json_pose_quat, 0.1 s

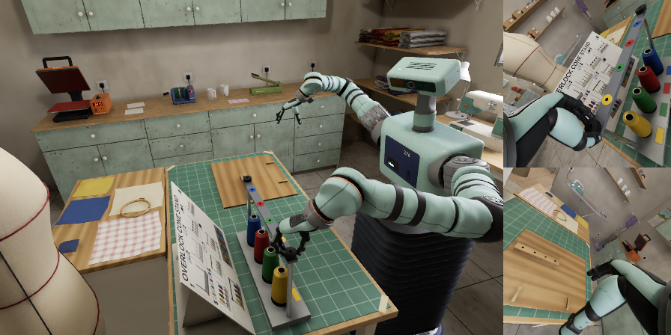R 400 -398 1142, 0 0 -100, 91 -42 0, 81, tips 13 -10 103, 18 89 104, 3 90 105. L 629 349 1119, 0 0 -100, -93 36 0, 21, tips 13 -23 104, 20 -57 105, 5 -57 105. Base. Camera 792 816 1607, -15 -86 -48, -98 19 -4
{"right": {"position": [0.400, -0.398, 1.142], "rotation": [0.001, 0.843, 0.538, -0.002], "gripper": 0.081, "thumb": [0.013, -0.010, 0.103], "index": [0.018, 0.089, 0.104], "middle": [0.003, 0.090, 0.105]}, "left": {"position": [0.629, 0.349, 1.119], "rotation": [0.001, -0.565, 0.825, 0.002], "gripper": 0.021, "thumb": [0.013, -0.023, 0.104], "index": [0.020, -0.057, 0.105], "middle": [0.005, -0.057, 0.105]}, "base": [0.000, 0.000, 0.000]}

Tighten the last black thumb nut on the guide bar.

{"right": {"position": [0.400, -0.399, 1.142]}, "left": {"position": [0.629, 0.349, 1.120], "rotation": [-0.001, -0.464, 0.886, -0.002], "gripper": 0.007, "thumb": [0.010, -0.027, 0.103], "index": [0.020, -0.054, 0.105], "middle": [0.005, -0.055, 0.104]}}
